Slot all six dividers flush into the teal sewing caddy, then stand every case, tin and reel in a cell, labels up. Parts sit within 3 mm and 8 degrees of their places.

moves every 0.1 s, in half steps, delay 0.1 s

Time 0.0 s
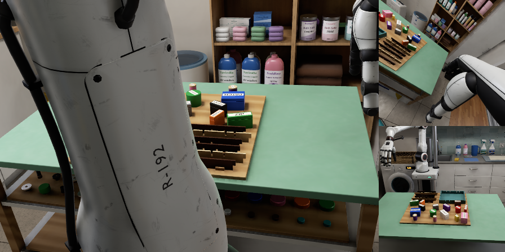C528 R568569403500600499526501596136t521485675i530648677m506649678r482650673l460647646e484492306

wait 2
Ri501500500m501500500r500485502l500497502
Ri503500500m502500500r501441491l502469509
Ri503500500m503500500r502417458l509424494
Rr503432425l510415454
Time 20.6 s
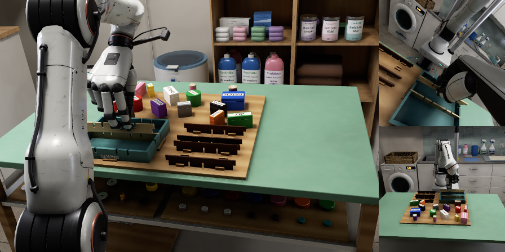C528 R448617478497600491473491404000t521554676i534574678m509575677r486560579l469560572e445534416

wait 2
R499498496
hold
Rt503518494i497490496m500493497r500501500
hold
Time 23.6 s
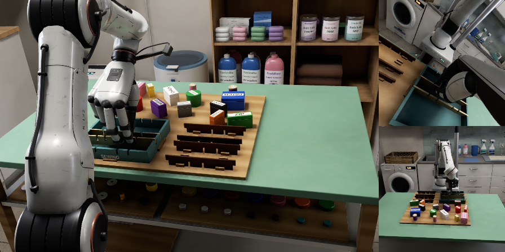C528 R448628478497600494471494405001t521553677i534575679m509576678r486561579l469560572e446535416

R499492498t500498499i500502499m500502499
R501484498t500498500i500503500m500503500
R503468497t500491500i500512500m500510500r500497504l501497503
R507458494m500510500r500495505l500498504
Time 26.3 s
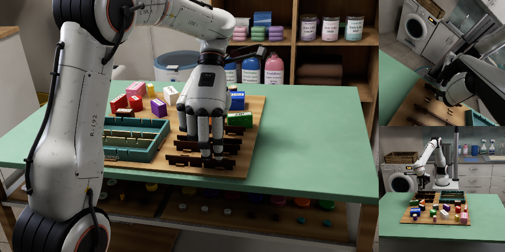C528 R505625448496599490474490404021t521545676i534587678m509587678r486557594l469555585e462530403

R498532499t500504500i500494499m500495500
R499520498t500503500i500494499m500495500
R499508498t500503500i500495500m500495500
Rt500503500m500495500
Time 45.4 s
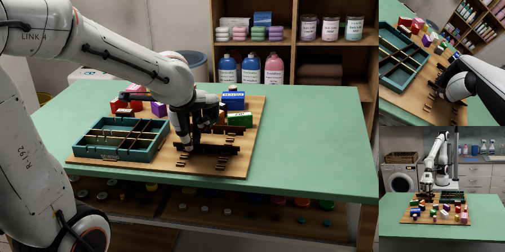C528 R490631469503600509525491596001t521553677i534576678m509575678r486557594l470555584e433520355

R500460500t502518494i498491497m499491496r500500496l501501496
R498444501500504500500r500500496l501501496
R492438502500506500500r500500496l501501496
R483456507498512501500r500501496
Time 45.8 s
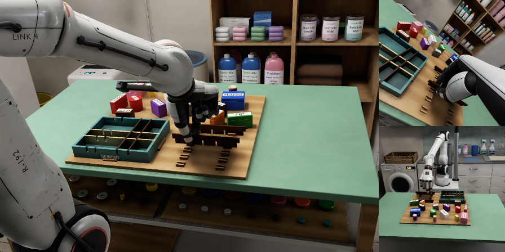C528 R490623469504600509526490596000t521555676i534575678m509575678r486557589l470556580e431521351

R476480513498518501500r500501496l500501497
R473492516500520500500r500501496l500501497
R473494514500520500500
R473494514500520500500r500501497l500501497
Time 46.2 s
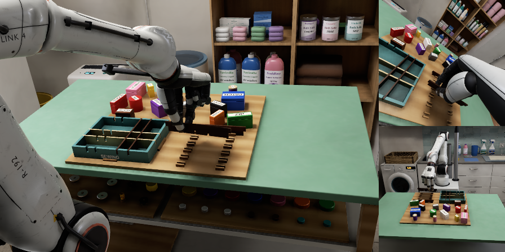C528 R485617472505600508539491592000t521555676i534575678m508574678r486558583l470558575e432522345

R471496516500522500500
R469498517500524500500r499502498l500501498
R469500517500524500500
R470500519500524500500
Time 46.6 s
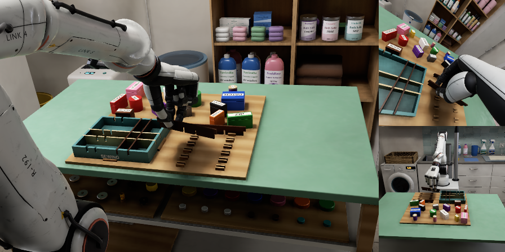C528 R479616474506600507552491585000t521555676i534575678m508574678r486559581l469559572e435522345

R472500518500524500500r500502499
R461500523498530501500
R440502533499544502500
R426502541500556500500
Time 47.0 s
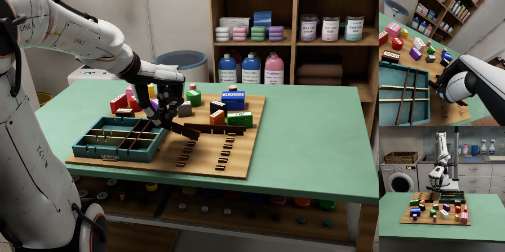C528 R470616480508600505572491569000t521555676i534575678m508574678r486561580l469559572e441520355

R419504545500562500500
R414506548499564502500
R414508548497564503500
R415508546497564503500
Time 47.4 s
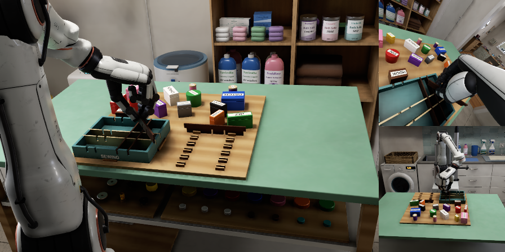C528 R452616489510600502595490528000t521555676i534575678m508574678r486561580l469559572e437521383

R418506543497562503500
R424506541499558502500
R440506531499544504500
R460506521497530505500
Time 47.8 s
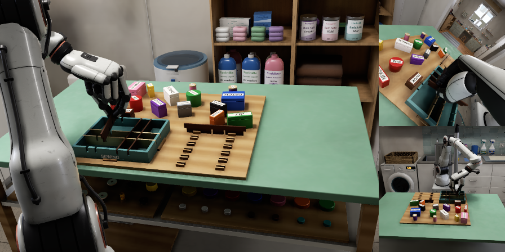C528 R434617499510599498598490483000t521555676i534575678m508574678r486561580l469559572e427530407

R484502509497516505500
R496500501
hold
R501498498501498502500
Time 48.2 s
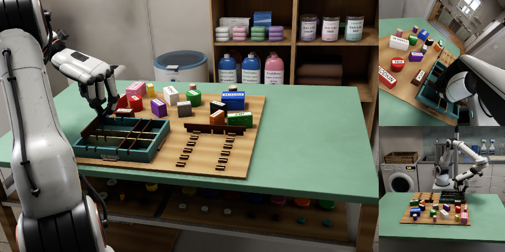C528 R431618501508600496596491473000t521555676i534575678m508574678r486561580l469559572e425533412

Rt501516494m500492495
hold
hold
hold
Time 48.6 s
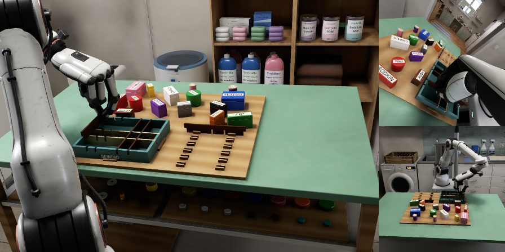C528 R430618501508600496596491474000t521555676i534575678m509575678r486561580l469559572e425533411

R503498497
hold
R503496497
hold
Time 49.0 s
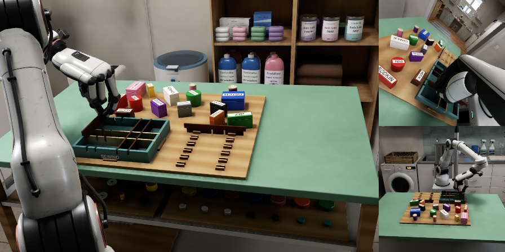C528 R431618501508600496596491474000t521555676i534574678m509575677r486561580l469559572e425533411

hold
hold
R503512497504500499500
R504524499506500498500
R501522498506500498500
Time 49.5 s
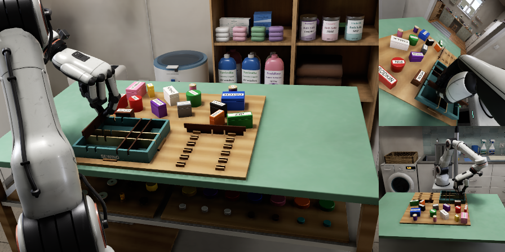C528 R431620501508600498596491474000t521555676i534574678m509575677r486561580l469559572e425533411

R501512498
R501508496
R500506494
R498510494
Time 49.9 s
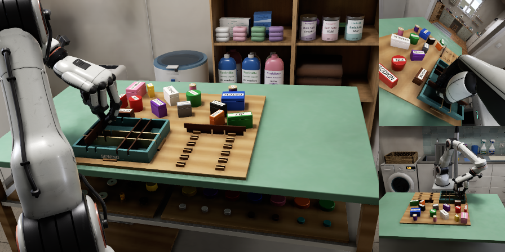C528 R431623501509600499596491474000t521555676i534574678m509575677r486561580l469559572e425533411

R499516496
R503514497
R508506498
R508500500
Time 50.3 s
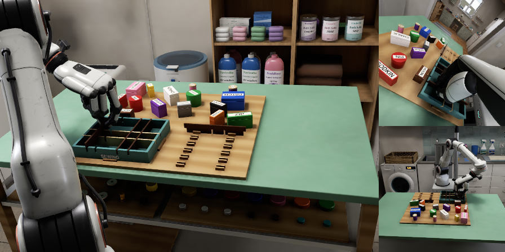C528 R431626500509600499596491474000t521555676i534574678m509575677r486561580l469559572e425533411

R503500503
R499502504
R496502501
R497502497
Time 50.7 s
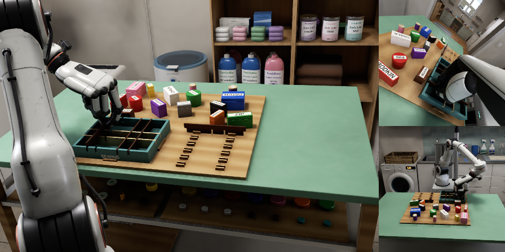C528 R431627501509600499596491474000t521555676i534575678m509575677r486561580l469559572e425533412

R500502494
hold
hold
hold
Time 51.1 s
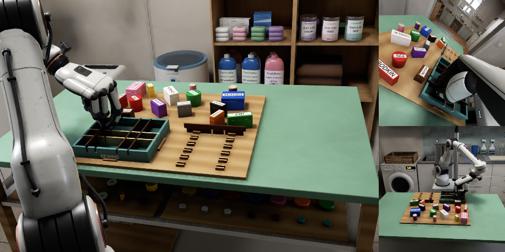C528 R431627501509600499596491474000t521555676i534574678m509575677r486561580l469559572e425533412

R501504498t500508497i499496498m499496498
R501508498t501500500i500500501m500499500
Rt500499500i500501500m500501500
Rt500499500i500501500m500502500
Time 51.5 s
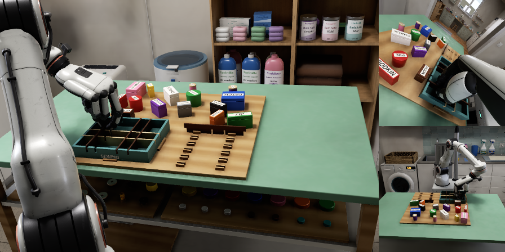C528 R431629501509600499596491474002t521553676i534575679m509575678r486561580l469559572e425534412

R501492498t500499499i500502499m500502499
R501482498t500498500i500503500m500503500
R503464497t500491500i500512499m500511500r500497504l501498505
R507452496500496500500t500492501i500511500r500498504l500498504
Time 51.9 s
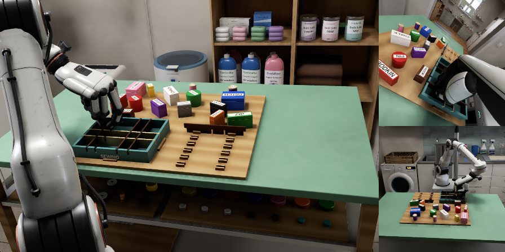C528 R431625501509600499596491474010t521549676i534580678m509581677r486561581l469558573e425533411

R528458495500482500500t500495501r500497509l501498508
R552474492500466500500t500500501m500502501
R577488487498448499500r500500505l501499503
R595496485499436498500r500500503l500500502
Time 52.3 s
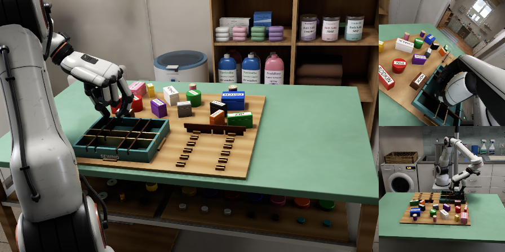C528 R439619500509600500599491492022t521544677i534588678m509588678r486558589l470556580e429528404

R602500485500432500500r500500503l500500502
R599500483500432500500r500500503l500500502
R595502485501434498500r500499502l501500502
R593502483503436497500l501500502
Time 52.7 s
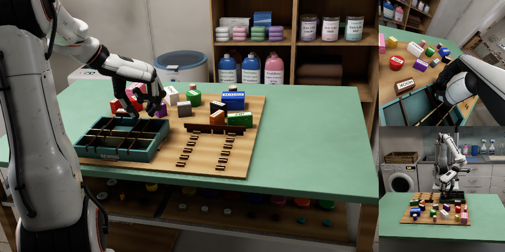C528 R460620497507600502590493542022t521545677i534588678m509588678r486558593l469556583e438521383

R583502484503444497500
R571500487503454497500
R564502491501458498500
R556500491501462498500
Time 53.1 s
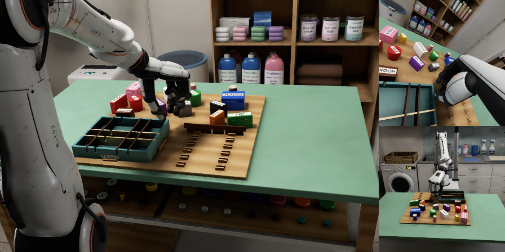C528 R477621495506600505566492575022t521545677i534588678m509588678r486557593l470556584e441519369

R544500492504472499500
R534498495504480499500
R532498495502482499500
R532498495500480500500
